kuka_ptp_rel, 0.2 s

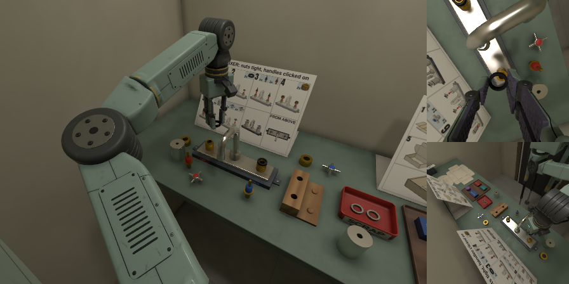R joints -74 106 77 77 76 106 112, 698 317 169, 0 -1 -100, -88 47 0, 29. Torso joints 583. Base. Head 31 40. Camera 229 44 523, 66 40 -64, 52 -86 0

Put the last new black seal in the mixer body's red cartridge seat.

PTP_REL {A1 -0.96, A2 -3.34, A3 1.66, A4 0.76, A5 3.05, A6 -2.48, A7 10.50}
GRIP(20.2)
